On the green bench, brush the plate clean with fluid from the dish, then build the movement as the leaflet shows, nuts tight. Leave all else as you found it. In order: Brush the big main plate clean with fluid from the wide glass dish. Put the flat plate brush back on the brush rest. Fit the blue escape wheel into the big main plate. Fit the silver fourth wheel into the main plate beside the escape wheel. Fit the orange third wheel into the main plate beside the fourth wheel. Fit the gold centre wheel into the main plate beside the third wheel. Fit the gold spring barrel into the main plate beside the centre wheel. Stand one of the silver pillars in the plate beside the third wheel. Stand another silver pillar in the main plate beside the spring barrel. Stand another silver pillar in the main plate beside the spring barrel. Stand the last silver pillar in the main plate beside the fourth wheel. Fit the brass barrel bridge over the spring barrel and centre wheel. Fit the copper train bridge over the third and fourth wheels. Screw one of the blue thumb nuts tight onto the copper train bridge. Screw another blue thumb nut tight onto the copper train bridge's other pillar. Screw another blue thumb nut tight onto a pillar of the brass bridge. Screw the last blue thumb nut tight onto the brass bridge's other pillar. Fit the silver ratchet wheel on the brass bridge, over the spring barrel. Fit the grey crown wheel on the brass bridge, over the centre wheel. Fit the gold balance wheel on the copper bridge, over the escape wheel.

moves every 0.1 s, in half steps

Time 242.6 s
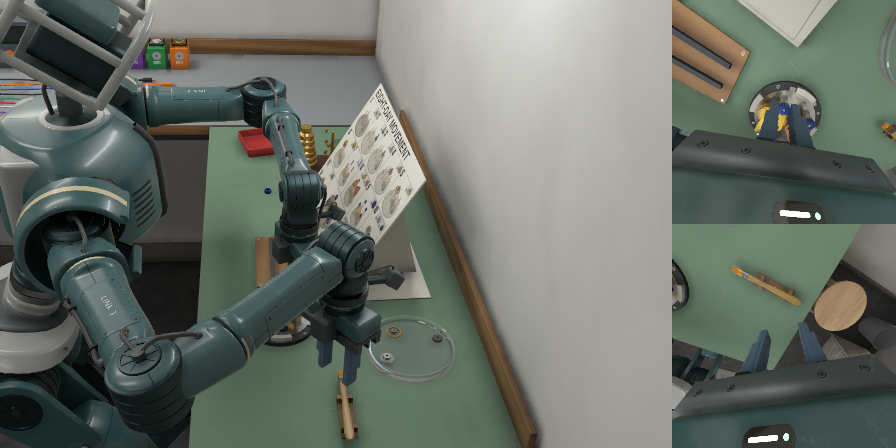C533 R513701459500600500571500429040e459660409 L497722531500600500537500407015e476661603

L500500500500618500500
L500500500500618500500e500502500
L500500500500618500500
L500500500500618500500e500500500
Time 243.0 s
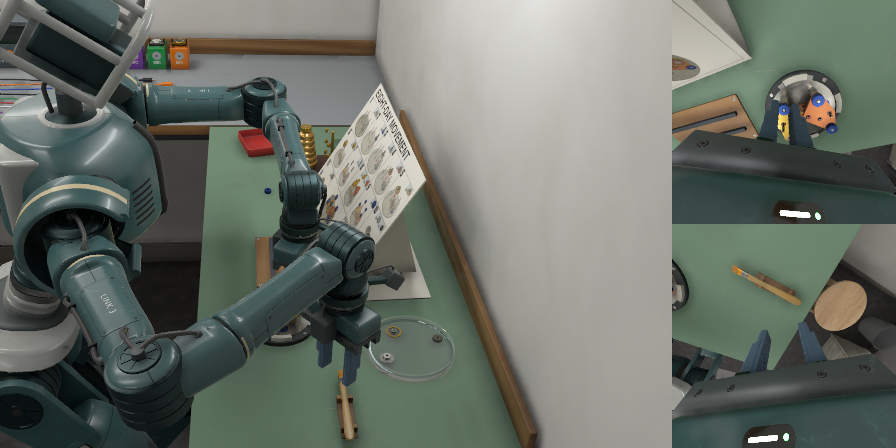C533 R513702459500600500571500429040e459659409 L497723531500600501450501414015e476661603

L500500500500610500500
L500500500500570500500
hold
hold
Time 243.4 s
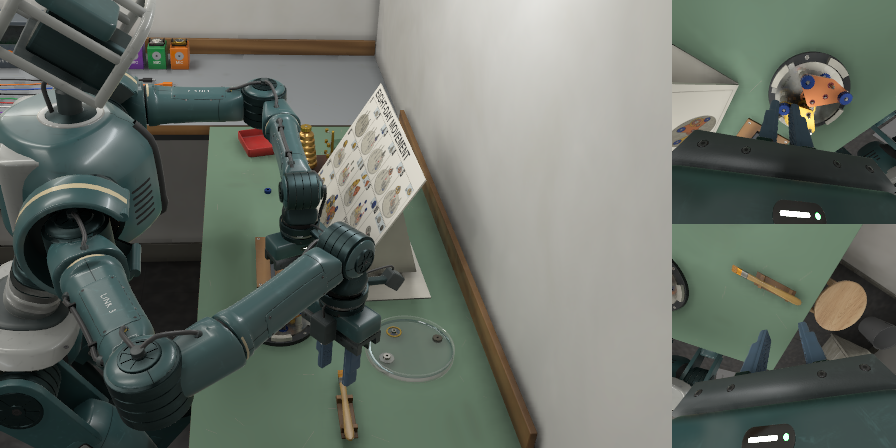C533 R513702459500600500571500429040e458659409 L497723531500600501413501451015e476662603

hold
Re500502500 L500500500500450500510e500494500
L500500500500400500506
L500500500500384500500
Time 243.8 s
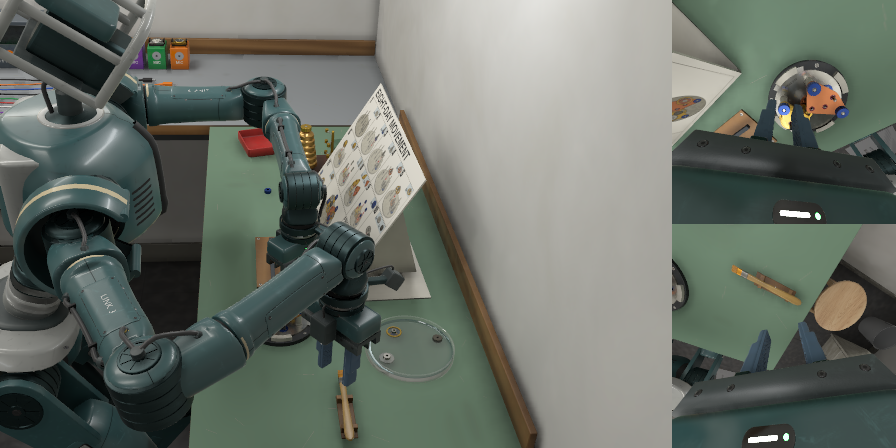C533 R513702459500600500571500429040e458659409 L497723531500600501437501422022e476661603

L500500500500384500500e498496504
L500500500500382500500
L501498501500380500500
L500500500500380500500
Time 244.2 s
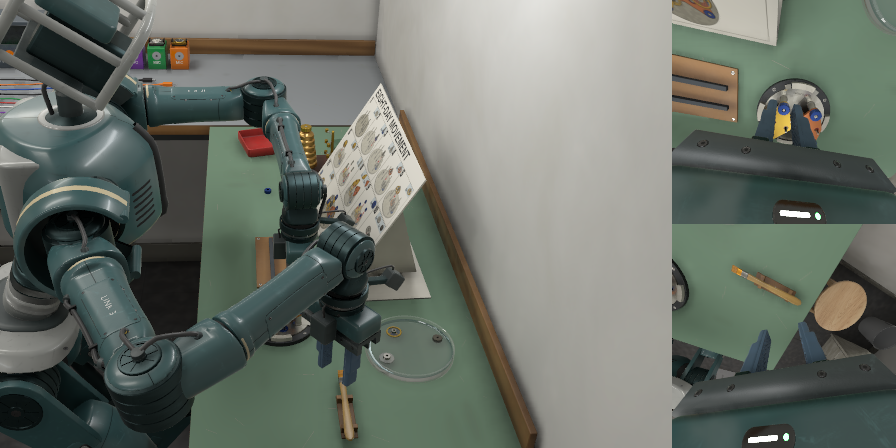C533 R513702459500600500571500429040e459660409 L497722531500600500521500402021e476661603

L500500500500382500500e500496500
L500500500500384500500
L500500500500382500500
L499502501500380500500e500498500
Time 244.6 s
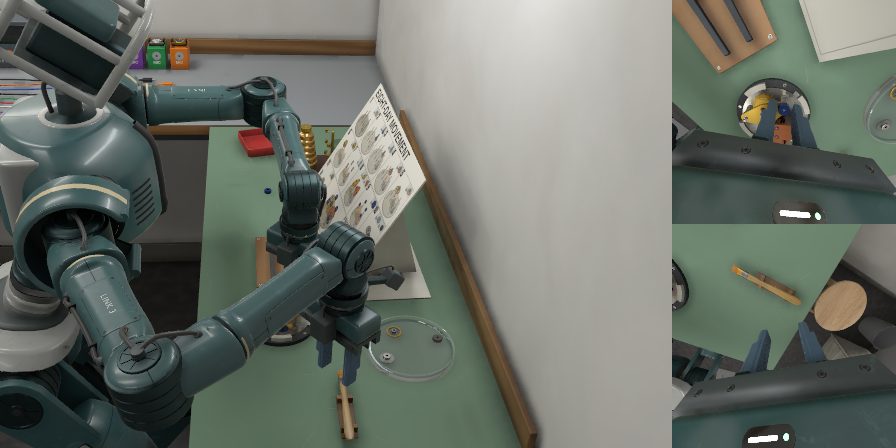C533 R513702459500600500571500429040e459659409 L497723531501600500590500456021e476661603

L499500501500382500500
L500500500500384500500e500494497
L500500500500382500500
L500498500500380500500
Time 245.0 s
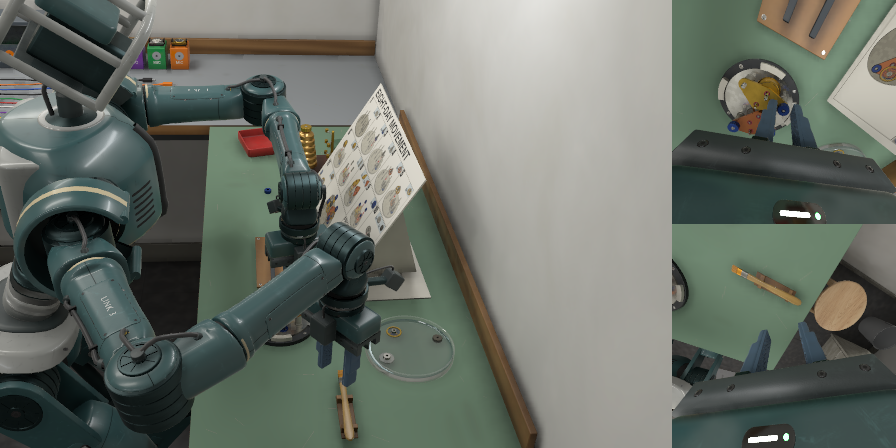C533 R513702459500600500571500429040e459660409 L497723531501600501590499543021e476660603

L499498499499382501500
L499502499499384501500e500496500
L500502500500382500500
L500500500500382500500
